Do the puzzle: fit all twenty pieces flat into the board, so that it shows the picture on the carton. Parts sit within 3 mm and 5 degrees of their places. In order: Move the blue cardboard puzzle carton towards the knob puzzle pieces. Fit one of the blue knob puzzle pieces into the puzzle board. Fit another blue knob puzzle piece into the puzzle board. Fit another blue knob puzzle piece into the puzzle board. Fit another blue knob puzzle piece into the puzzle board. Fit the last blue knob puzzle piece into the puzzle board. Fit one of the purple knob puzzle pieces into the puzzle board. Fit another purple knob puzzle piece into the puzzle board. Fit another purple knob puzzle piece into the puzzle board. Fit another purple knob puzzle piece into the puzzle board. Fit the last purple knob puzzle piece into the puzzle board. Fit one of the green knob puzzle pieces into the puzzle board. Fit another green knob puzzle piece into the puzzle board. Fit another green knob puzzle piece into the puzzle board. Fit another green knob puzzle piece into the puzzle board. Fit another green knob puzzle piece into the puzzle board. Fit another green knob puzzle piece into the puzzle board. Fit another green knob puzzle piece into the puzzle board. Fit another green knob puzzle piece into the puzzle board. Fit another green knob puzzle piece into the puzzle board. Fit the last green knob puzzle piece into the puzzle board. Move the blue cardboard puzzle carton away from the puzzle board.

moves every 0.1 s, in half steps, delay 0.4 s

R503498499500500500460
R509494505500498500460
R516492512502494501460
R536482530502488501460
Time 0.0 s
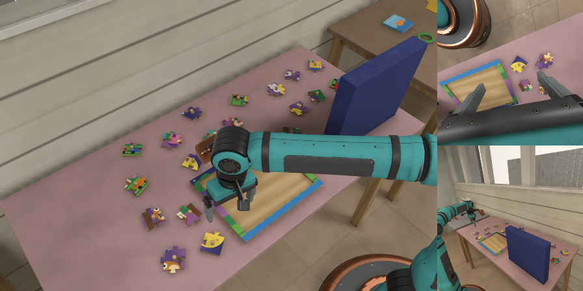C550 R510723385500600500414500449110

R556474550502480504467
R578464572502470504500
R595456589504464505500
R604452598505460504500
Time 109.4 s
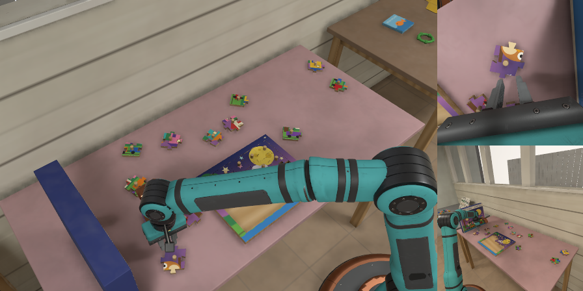C550 R467767383500600500413500451026

R521526468
R513516482
R507506492
hold
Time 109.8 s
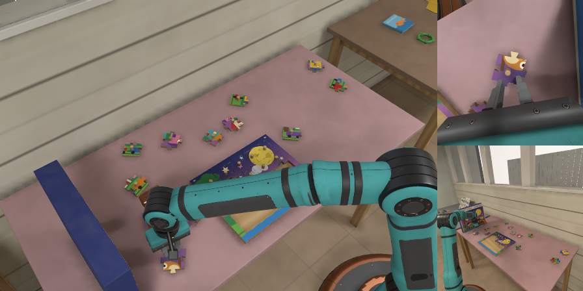C550 R469770378500600500413500451026

R503498499500498500474
hold
hold
hold
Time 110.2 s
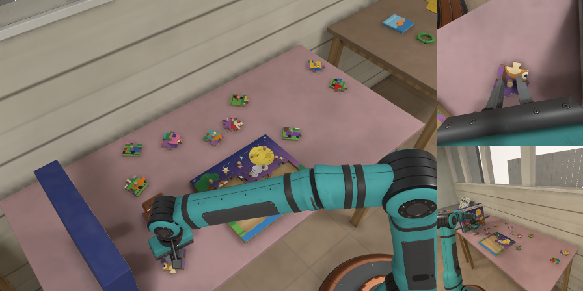C550 R471773375500600500413500451026

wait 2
R503484499
R503470502499502502500
R508446509499504502500
R517430519500508500500
R532434541500516500500
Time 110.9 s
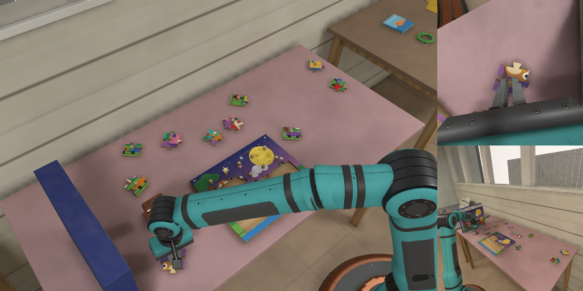C550 R471773375501600500414501450011

R549448564502526501500
R570468591500536500500
R584482608500544500500
R593488621500548500500
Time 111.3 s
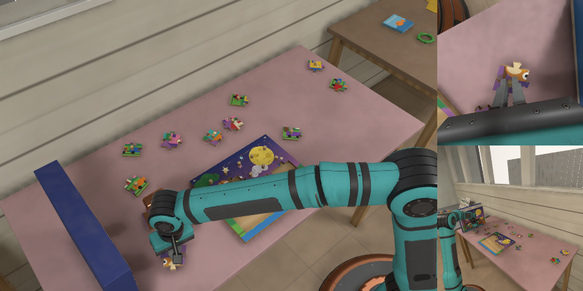C550 R472767376500600500413500452011

R597494626503550499500
R599496627502550499500
R598496628502550498500
R598496628502550498500
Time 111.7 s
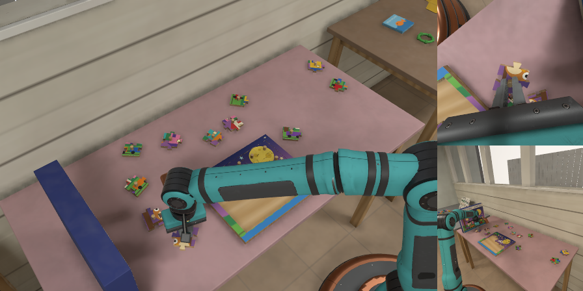C550 R482760389500600499405499468011

R597496628502550498500
R592498621502548500500
R586506612502544500500
R570520589502536500500
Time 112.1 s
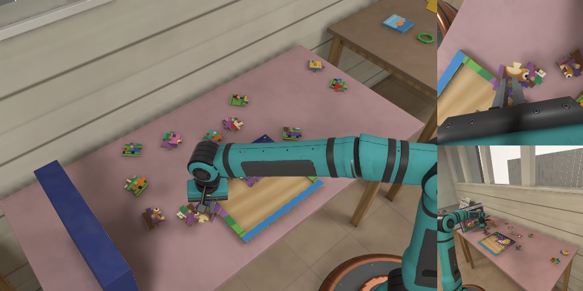C550 R497760409500600499400500496011

R551536566502526500500
R530546539
R515542518499508498500
R506526506
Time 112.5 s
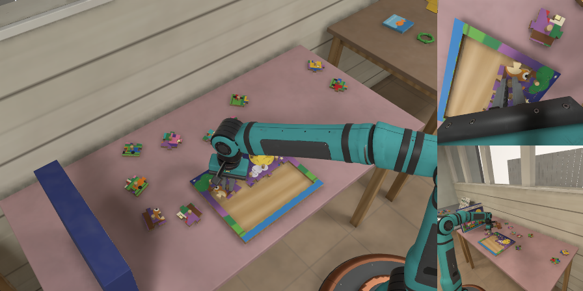C550 R512760430499600499403500523011

R504512500500502500500
hold
hold
hold
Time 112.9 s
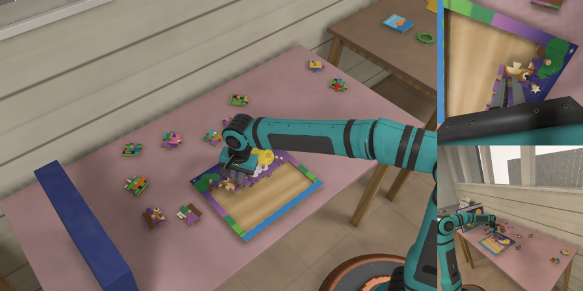C550 R518767438500600500406500534011

hold
hold
R501498502
R501502502
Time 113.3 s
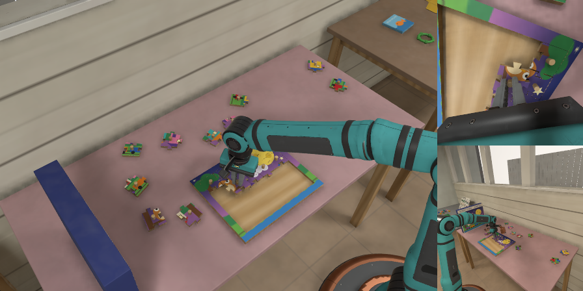C550 R519769438500600500406500535011

R500508500
R502510499
R502512499
R502512499
R502512499
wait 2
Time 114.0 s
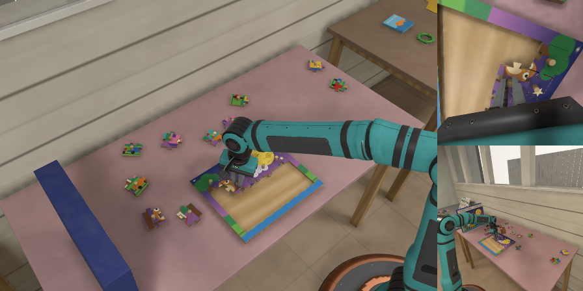C550 R518770439500600500406500535011

R502496499
hold
hold
hold
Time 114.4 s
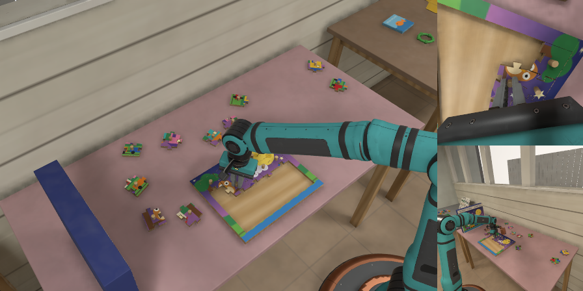C550 R518772439500600500406500535011

hold
hold
R504498499500500500515
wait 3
R502494499
R502482499
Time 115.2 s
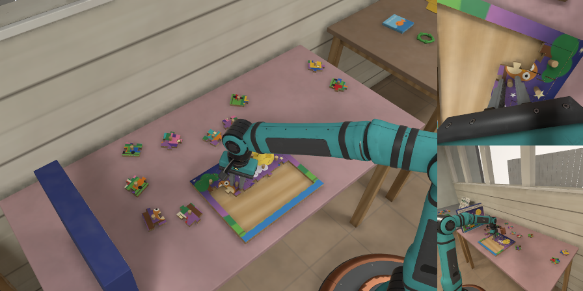C550 R518772439500600500406500535026

R497464499
R485446495500498500500
R463438488
R433450476500494500500
R399466465500494500500
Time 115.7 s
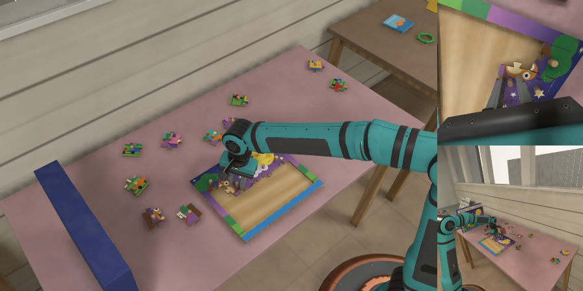C550 R518771438500600500406500535026

R373484455500492500500
R353494450500490500500
R347498447500490500500
R342498447499490503500
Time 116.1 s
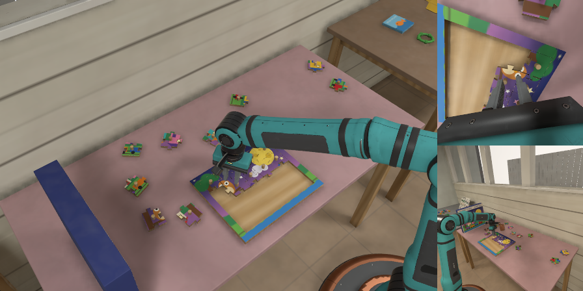C550 R511762436500600500406500534026

R341498446499490503500
R347502447499490502500
R364512451501490502500
R389524461
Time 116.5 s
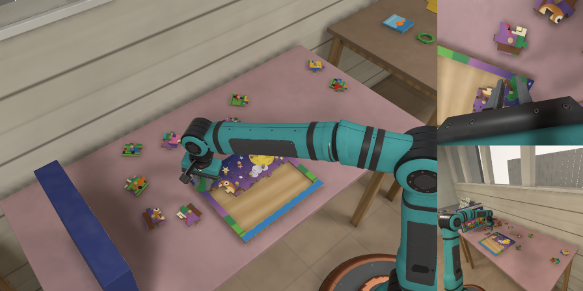C550 R487761428501600500404501529026

R425530473
R458528485499498502500
R482518492
hold
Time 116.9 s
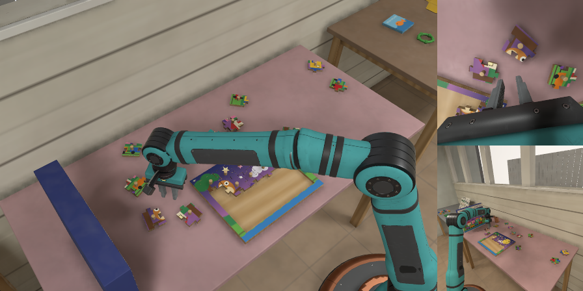C550 R463762420501600500403501523026

hold
hold
R500500492
R498504480
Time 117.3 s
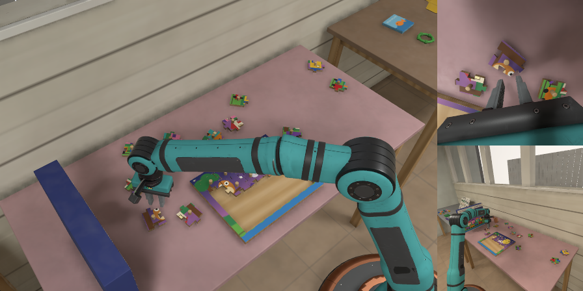C550 R455767417500600500402500522026

R492514463
R489524451
R490530455
R495526466
R500516482
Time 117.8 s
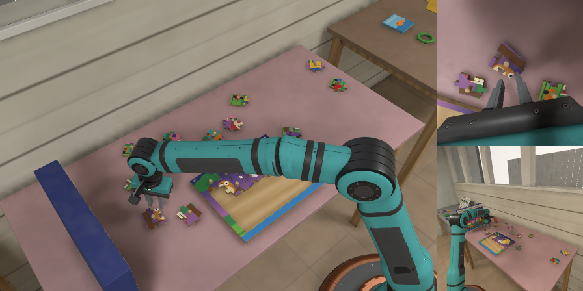C550 R455768416500600500402500522026

hold
hold
R502498500500500500475
hold
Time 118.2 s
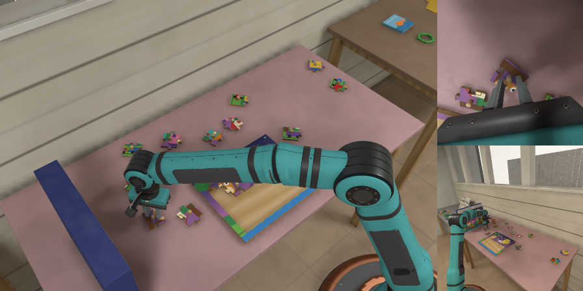C550 R453772409500600500402500522026

hold
hold
hold
hold
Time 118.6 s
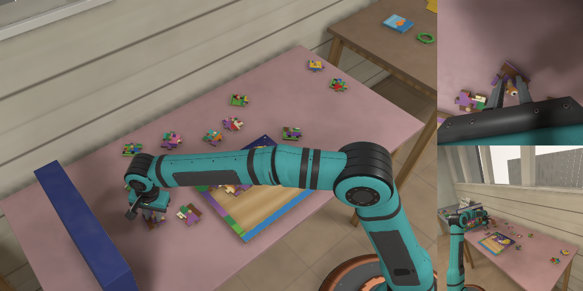C550 R453773408500600500402500522022

R502482500
R504466499
R513440503500498500500
R526424508500496500500
R554430521500494500500
R582448531500490500500
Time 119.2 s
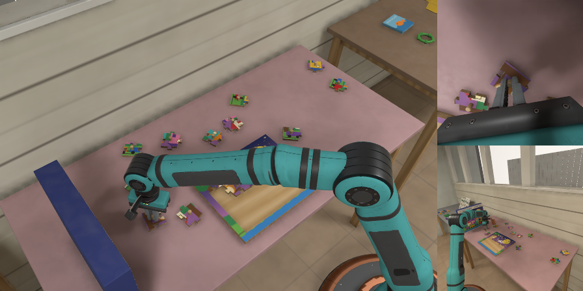C550 R453773408500600500402500522010

R617472543500488500500
R642484552500484500500
R658492558500482500500
R663494561502482500500
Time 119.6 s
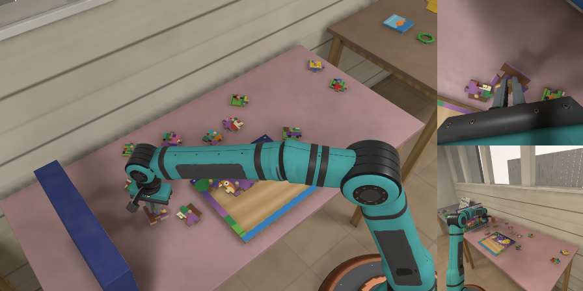C550 R456763410500600500402500520010

R656498560502482498500
R644502555502484498500
R613518542500488498500
R583534530500492500500
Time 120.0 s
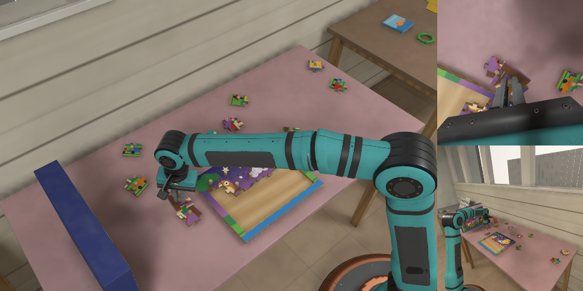C550 R477760418499600499401500512010

R548544517
R524544508502496500500
R510530502
R504514500
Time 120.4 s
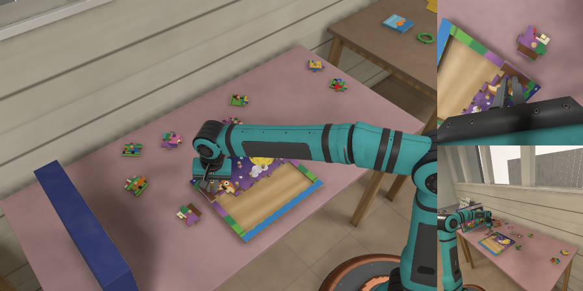C550 R500761427500600500400500503010

R504502500500500500500
hold
hold
hold
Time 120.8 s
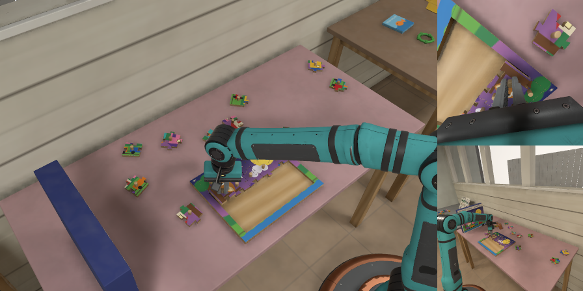C550 R506768429500600500400500500010

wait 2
R502500500
R502504500
R502510500
R502512498
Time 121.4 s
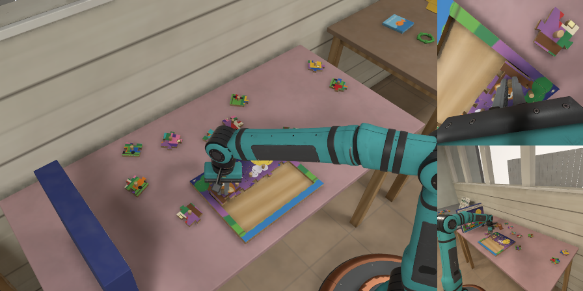C550 R506769429500600500400500500010

R502512498
R502512498
R502508500
R502504500
R502496500
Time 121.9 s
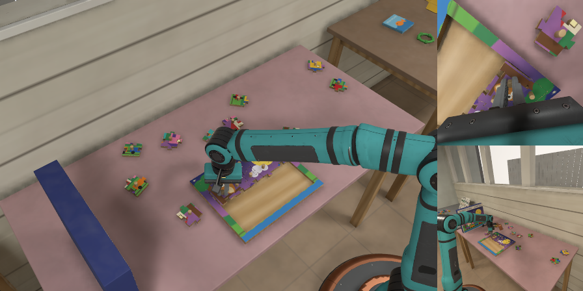C550 R506770429500600500400500500010

hold
hold
hold
hold
